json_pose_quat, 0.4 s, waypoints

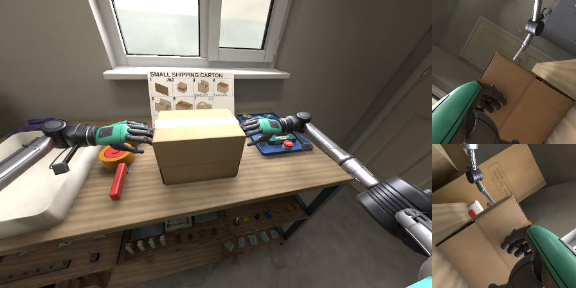R 595 -257 100, 28 65 -71, -18 76 63, 60, tips 15 9 124, 21 84 125, 4 84 125, -12 85 122, -27 87 109. L 613 99 105, 23 -68 -70, 26 74 -62, 60, tips 14 -10 124, 21 -84 125, 4 -84 125, -13 -85 122, -28 -87 109. Base. Head -14 25. Camera 193 -23 433, 75 -22 -62, -24 -97 6
{"right": {"position": [0.595, -0.257, 0.100], "rotation": [0.164, -0.037, 0.923, 0.346], "gripper": 0.060, "thumb": [0.015, 0.009, 0.124], "index": [0.021, 0.084, 0.125], "middle": [0.004, 0.084, 0.125], "ring": [-0.012, 0.085, 0.122], "little": [-0.027, 0.087, 0.109]}, "left": {"position": [0.613, 0.099, 0.105], "rotation": [0.157, 0.083, 0.918, -0.354], "gripper": 0.060, "thumb": [0.014, -0.010, 0.124], "index": [0.021, -0.084, 0.125], "middle": [0.004, -0.084, 0.125], "ring": [-0.013, -0.085, 0.122], "little": [-0.028, -0.087, 0.109]}, "base": [0.000, 0.000, 0.000], "head": [-0.246, 0.442]}

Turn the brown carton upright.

{"right": {"position": [0.596, -0.246, 0.100], "rotation": [0.158, -0.036, 0.923, 0.350], "middle": [0.004, 0.085, 0.125], "ring": [-0.012, 0.084, 0.122]}, "left": {"position": [0.614, 0.087, 0.105], "thumb": [0.015, -0.009, 0.124], "middle": [0.004, -0.083, 0.125]}}
